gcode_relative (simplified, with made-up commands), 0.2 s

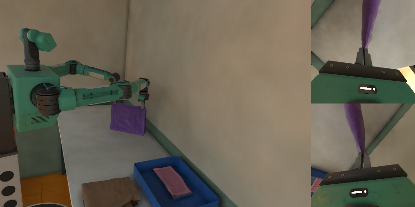R 811 -2 288, 16 13 -98, 78 59 21, 5. L 665 181 286, 16 13 -98, -79 -58 -20, 4. Base. Camera -173 -1333 889, 61 73 -32, 79 -61 11

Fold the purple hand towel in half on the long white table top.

T1 G91 G1 X0.0 Y0.0 Z0.0 A0.0 B0.0 C0.0 S0.0
T2 G91 G1 X0.0 Y0.0 Z0.0 A0.0 B0.0 C0.0 S0.0
